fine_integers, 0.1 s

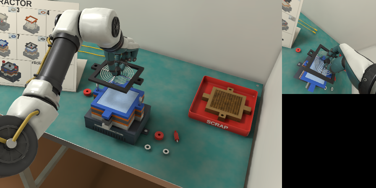R 474 -438 200, 0 -1 -100, 100 -1 0, 14, tips 15 31 124, 24 60 126, 6 60 125, -10 42 56, -22 42 51. Base. Camera -126 -735 733, 68 25 -69, 39 -92 6
47408,-43770,19964,22265,22075,-71,1437,1473,3083,12422,2366,6046,12559,587,5993,12497,-1031,4187,5599,-2189,4162,5083,0,0,0

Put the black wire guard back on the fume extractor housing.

45112,-45256,19125,22302,22127,-38,45,1583,4157,12119,2250,5393,12343,646,5539,12319,-1057,4211,5582,-2116,4077,5148,8,6,-3
